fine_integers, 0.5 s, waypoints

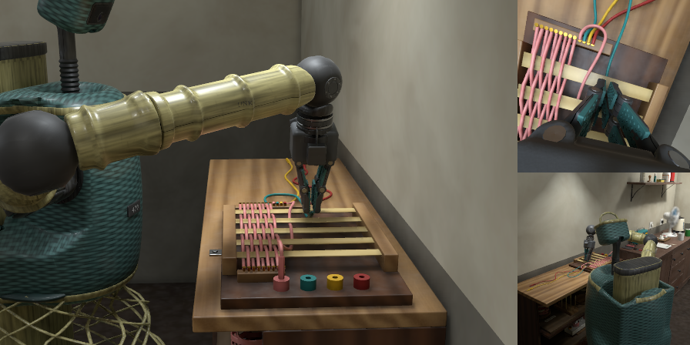R 678 -196 71, -7 19 -98, 94 34 0, 6. Base. Camera 925 -1334 432, -28 92 -26, 96 29 0
67755,-19613,7149,-17007,-24316,-1787,623,0,0,0

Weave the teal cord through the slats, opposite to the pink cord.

68870,-22709,8349,-15701,-22459,-3808,445,1,0,4
